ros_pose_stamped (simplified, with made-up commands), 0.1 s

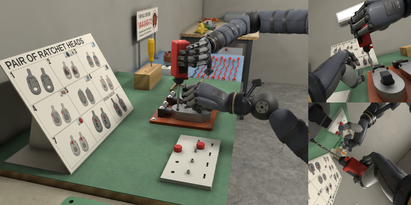R 553 92 210, 77 64 -2, -64 77 -4, 36, tips 14 20 124, 21 71 125, 4 71 125, -13 71 122, -28 87 110. L 513 128 85, 72 -33 -61, -69 -18 -71, 5, tips 18 -32 107, 18 -62 108, 7 -43 74, -10 -40 66, -21 -39 60. Base. Camera 366 967 422, 27 -89 -37, -96 -29 0
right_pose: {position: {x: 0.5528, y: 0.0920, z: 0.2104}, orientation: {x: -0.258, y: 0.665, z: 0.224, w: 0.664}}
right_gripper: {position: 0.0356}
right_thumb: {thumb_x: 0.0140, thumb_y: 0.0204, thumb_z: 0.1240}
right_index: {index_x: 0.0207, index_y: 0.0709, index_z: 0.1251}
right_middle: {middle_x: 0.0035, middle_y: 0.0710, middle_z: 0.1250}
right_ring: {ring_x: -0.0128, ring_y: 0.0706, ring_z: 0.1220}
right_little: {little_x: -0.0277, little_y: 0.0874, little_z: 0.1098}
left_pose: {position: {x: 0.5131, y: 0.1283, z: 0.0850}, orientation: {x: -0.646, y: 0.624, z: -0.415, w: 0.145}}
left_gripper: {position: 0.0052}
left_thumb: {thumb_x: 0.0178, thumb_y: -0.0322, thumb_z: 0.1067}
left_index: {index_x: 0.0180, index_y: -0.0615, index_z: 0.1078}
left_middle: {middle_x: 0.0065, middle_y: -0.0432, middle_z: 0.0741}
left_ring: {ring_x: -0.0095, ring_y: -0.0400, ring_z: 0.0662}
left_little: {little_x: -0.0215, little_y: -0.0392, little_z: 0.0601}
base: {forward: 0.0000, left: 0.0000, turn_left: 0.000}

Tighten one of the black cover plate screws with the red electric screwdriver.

right_pose: {position: {x: 0.5537, y: 0.0905, z: 0.2045}, orientation: {x: -0.259, y: 0.668, z: 0.220, w: 0.662}}
right_gripper: {position: 0.0207}
right_thumb: {thumb_x: 0.0149, thumb_y: 0.0623, thumb_z: 0.1071}
right_index: {index_x: 0.0201, index_y: 0.0480, index_z: 0.1181}
right_middle: {middle_x: 0.0045, middle_y: 0.0588, middle_z: 0.1210}
right_ring: {ring_x: -0.0125, ring_y: 0.0629, ring_z: 0.1199}
right_little: {little_x: -0.0277, little_y: 0.0875, little_z: 0.1101}
left_pose: {position: {x: 0.5138, y: 0.1281, z: 0.0847}, orientation: {x: -0.646, y: 0.625, z: -0.415, w: 0.145}}
left_gripper: {position: 0.0049}
left_thumb: {thumb_x: 0.0179, thumb_y: -0.0321, thumb_z: 0.1066}
left_index: {index_x: 0.0180, index_y: -0.0614, index_z: 0.1077}
left_middle: {middle_x: 0.0065, middle_y: -0.0433, middle_z: 0.0743}
left_ring: {ring_x: -0.0095, ring_y: -0.0400, ring_z: 0.0663}
left_little: {little_x: -0.0210, little_y: -0.0391, little_z: 0.0598}
